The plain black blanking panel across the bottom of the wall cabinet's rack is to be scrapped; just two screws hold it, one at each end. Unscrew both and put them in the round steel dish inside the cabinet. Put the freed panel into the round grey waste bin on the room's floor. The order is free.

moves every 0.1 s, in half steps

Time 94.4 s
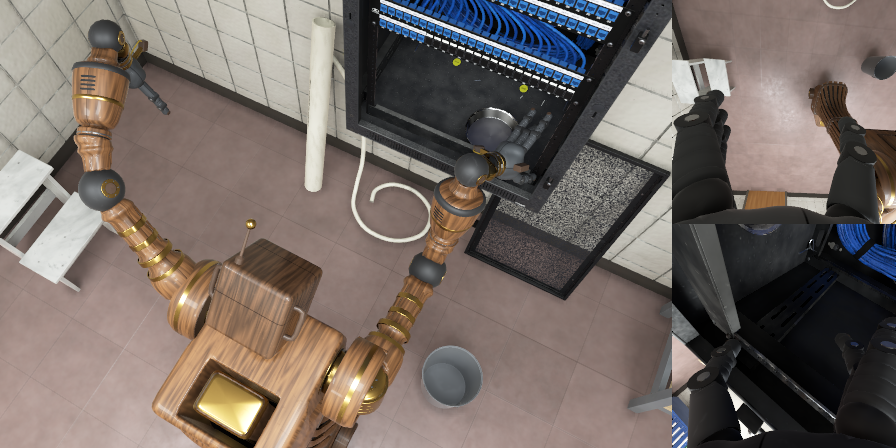C566 R614823437579544542507425566114t500437647i523602630m500568647r477602630e549874380 L363818481500600500588500452126t500576645i523426647m500426647r477426647e359792402

R496500518t500493499 L504498497
R488512521t500493499
R489524517t500494498 L496502504
R505530509
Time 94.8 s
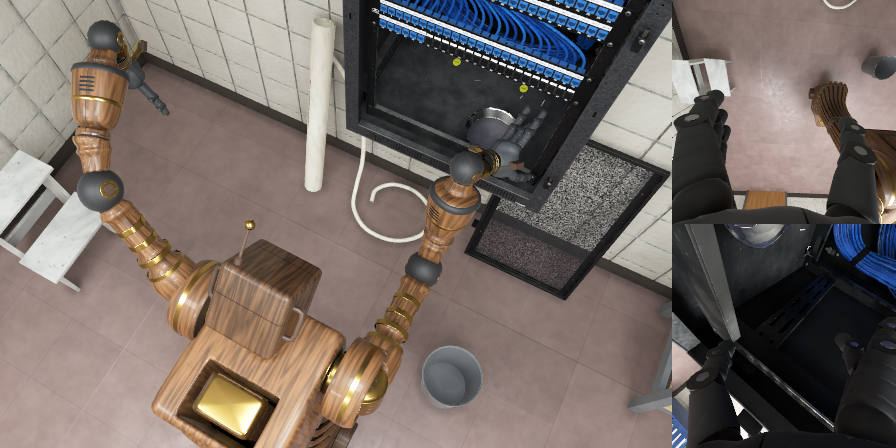C566 R611825440579543543505425566120t500430645i523602630m500568647r477602630e547875381 L362818481500600500588500452126t500576645i523426647m500426647r477426647e359792402

R521524497t500496498
R527508486
R525492481
R508478484t500503501
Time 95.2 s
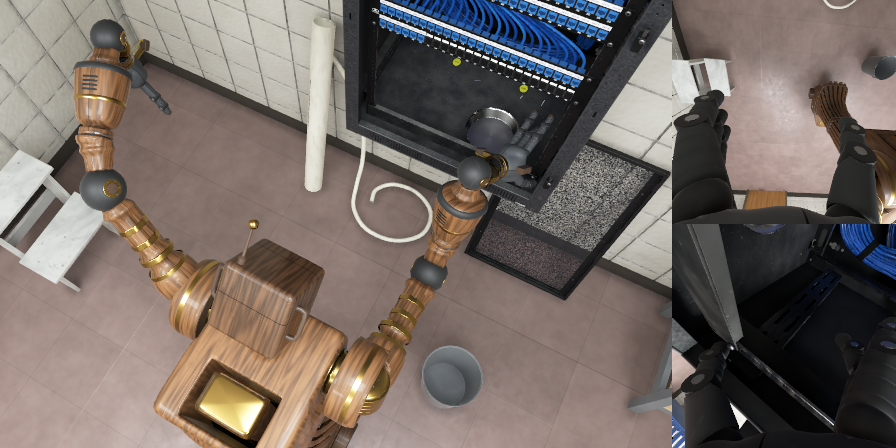C566 R616826438579543543506425565125t500425643i523602630m500568647r477602630e550877379 L363818481499600500588500452126t500576645i523426647m500426647r477426647e359792402

R491476491t500504502
R484492492t500504502
R486508488
R492510489
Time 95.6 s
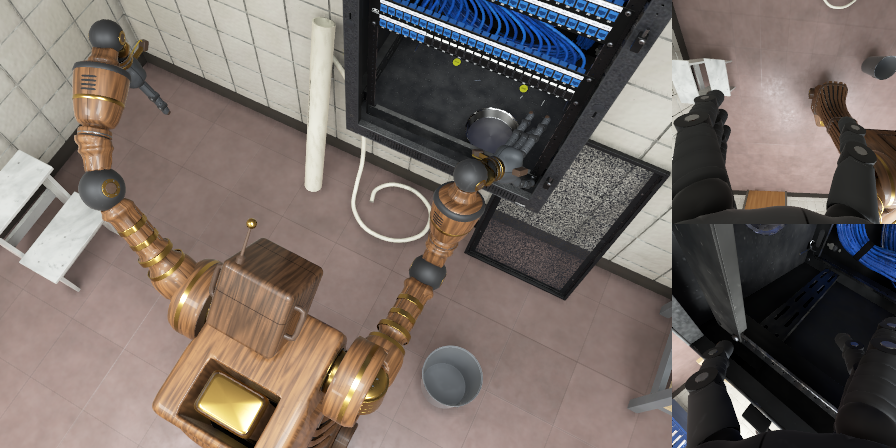C566 R613825435579543543505424565121t500429645i523602630m500568647r477602630e549877379 L363818481500600500588500452126t500576645i523426647m500426647r477426647e359792402

R498504495
Rt500501500
hold
R496500503
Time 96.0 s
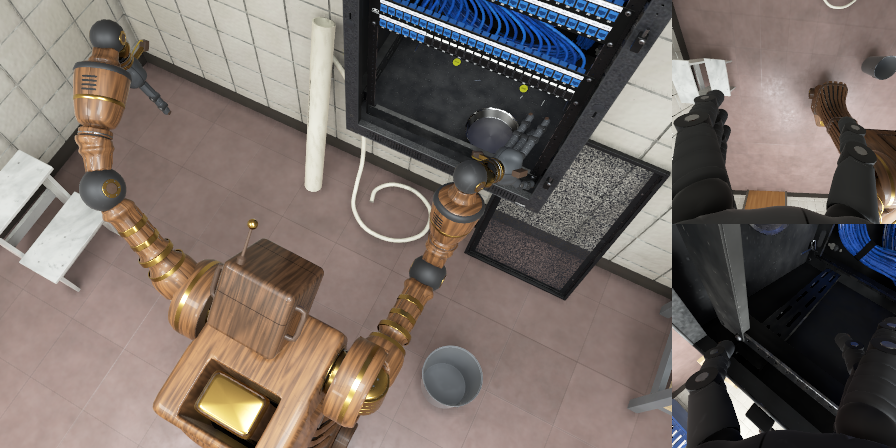C566 R613825435579543543505424565120t500430645i523602630m500568647r477602630e549878379 L363818481500600500588500452126t500576645i523426647m500426647r477426647e359792402

R492508512
R488514519
R493510519
R501502516
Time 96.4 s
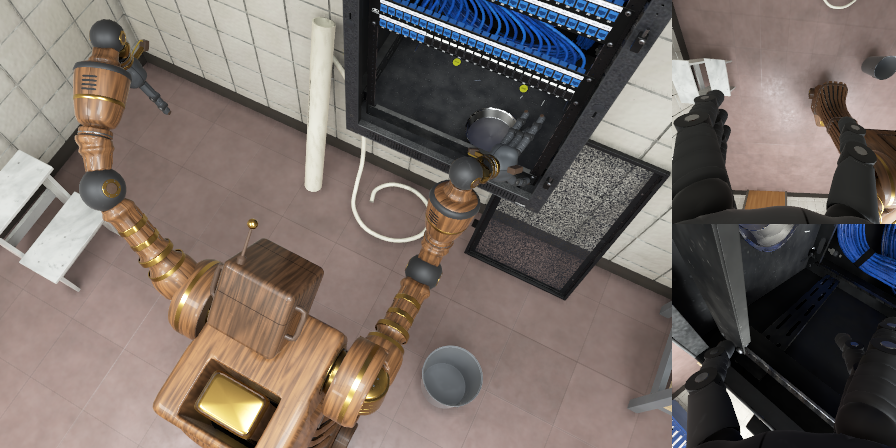C566 R611827439579543543505425565120t500431645i523602630m500568647r477602630e547879380 L363818481500600500588500452126t500576645i523426647m500426647r477426647e359792402

R510496512
R515494510
R520494510
R522494509
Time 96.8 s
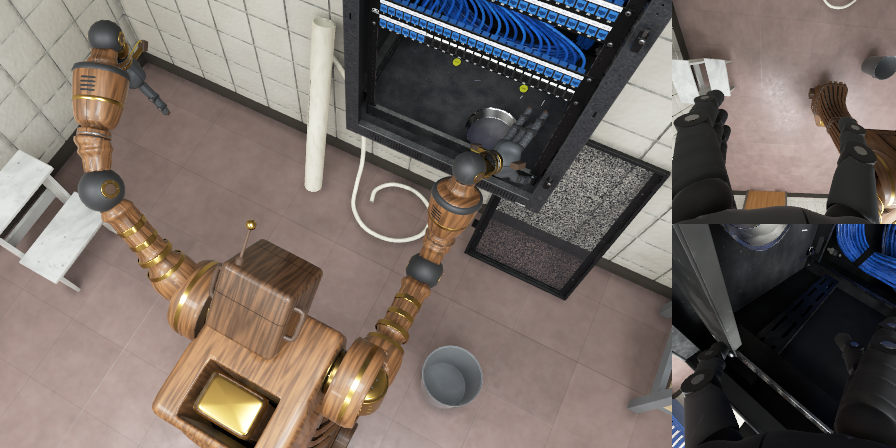C566 R613826441579544543507425566126t500423642i523602630m500568647r477602630e547876380 L362818481500600500588500452126t500576645i523426647m500426647r477426647e359792402

R524494505t500508503
R526494502t500512504
R525496499t500515505 L505498498
R523496498t500519506
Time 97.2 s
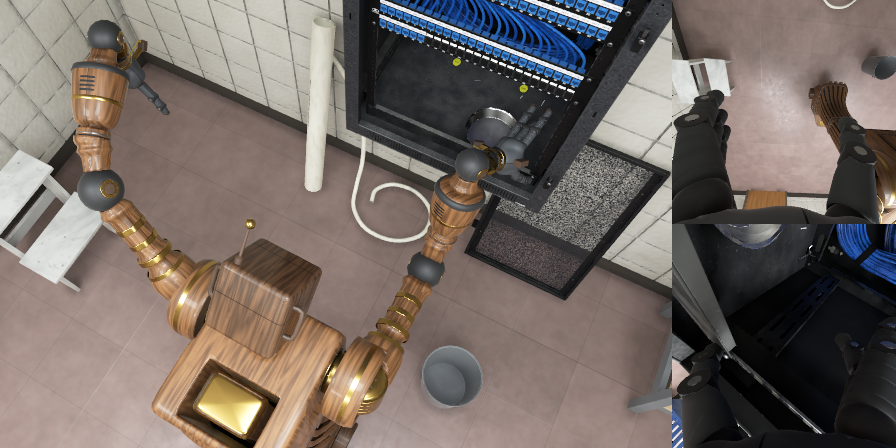C566 R614826442579545542509425565126t500419640i523602630m500568647r477602630e548874380 L362818481500600500588500452126t500576645i523426647m500426647r477426647e359792402

Rt500521507
Rt500524508
Rt500526508
Rt500528508
Rt500530508
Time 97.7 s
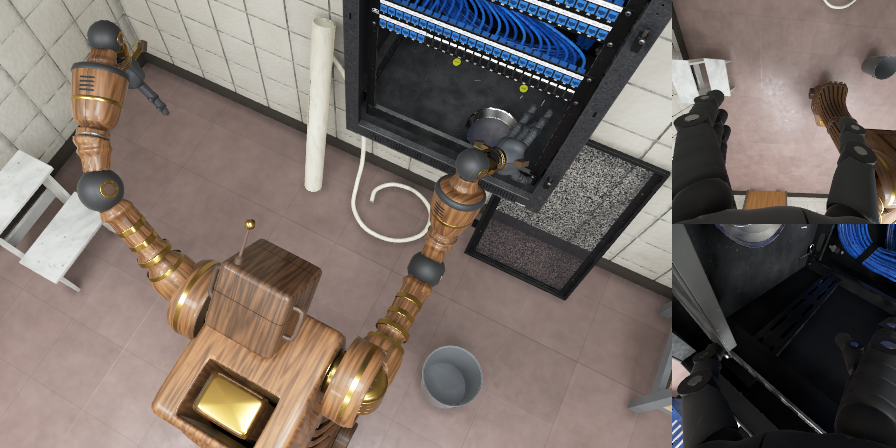C566 R614826441579546541510425565126t500420641i523602630m500568647r477602630e548874380 L362818481500600500588500452126t500576645i523426647m500426647r477426647e359792402

R524494501t500532509
R528492503t500533508
R530492502t500536509 L508498502
R531492500t500538509
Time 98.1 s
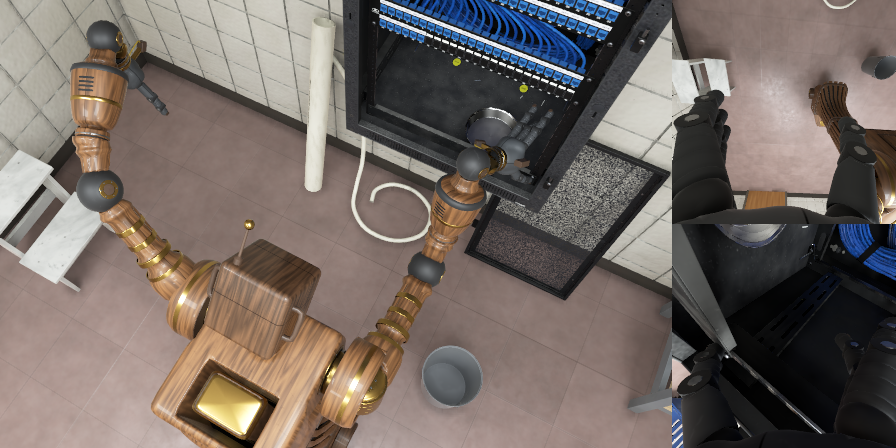C566 R615826441579546541511425565126t500420641i523602630m500568647r477602630e549873380 L361818481500600500588500452126t500576645i523426647m500426647r477426647e359792402

R533494501t500540509
R534496499t500542508
R534496499t500544508
R536496500
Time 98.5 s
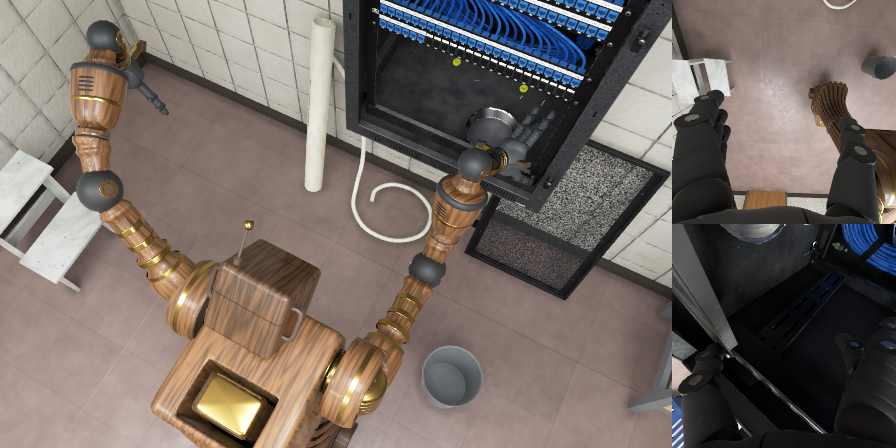C566 R616827440579547540512425565126t500421641i523602630m500568647r477602630e550873379 L362818481500600500588500452126t500576645i523426647m500426647r477426647e359792402

R530494503t500544507
R519496512
hold
R505504527 L499508515
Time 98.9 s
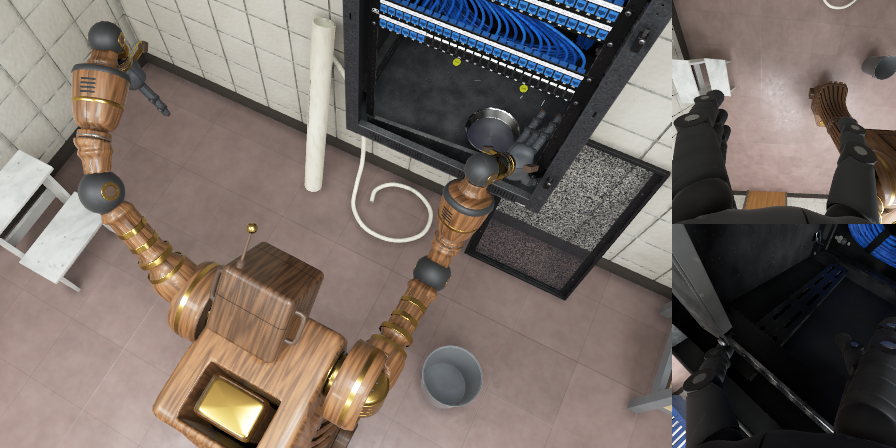C566 R619826437579546540509426567120t500430645i523602630m500568647r477602630e551873378 L363817479500600500588501452126t500576645i523426647m500426647r477426647e359792402

hold
Rt500534504
R505502522
R499500515
